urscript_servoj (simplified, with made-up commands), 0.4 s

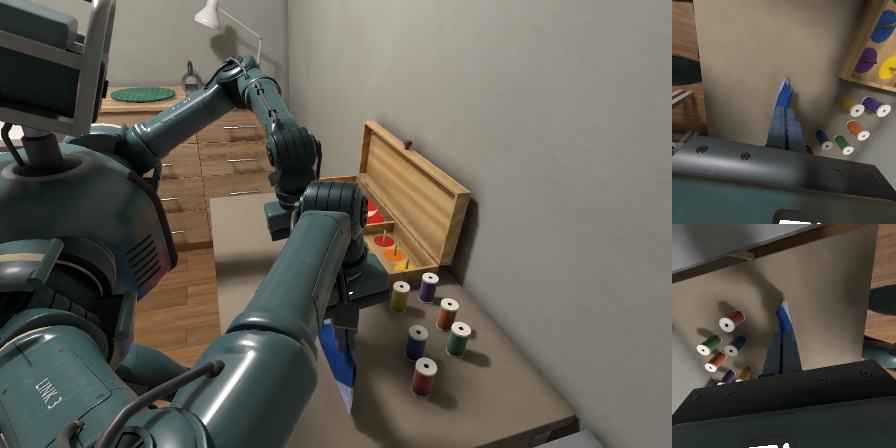R joints 125 59 -107 121 -75 89 -31, 389 -233 947, 13 0 -99, -99 -2 -12, 2. L joints 121 8 -100 99 112 -80 -2, 383 -44 947, 13 0 -99, 99 1 13, 2. Torso joints 263. Base. Camera 246 -585 1354, 28 82 -51, 95 -29 5
right: servoj([2.1775, 1.0237, -1.8685, 2.1176, -1.3011, 1.5477, -0.5389])
right: rq_move(251)
left: servoj([2.1093, 0.1385, -1.7540, 1.7328, 1.9597, -1.3916, -0.0392])
left: rq_move(251)
set_torso([0.263])
set_base([0.000, 0.000, 0.0000])

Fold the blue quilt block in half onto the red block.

right: servoj([2.1769, 1.0106, -1.8615, 2.1159, -1.3040, 1.5402, -0.5261])
right: rq_move(255)
left: servoj([2.1155, 0.1488, -1.7558, 1.7434, 1.9515, -1.3964, -0.0397])
left: rq_move(255)
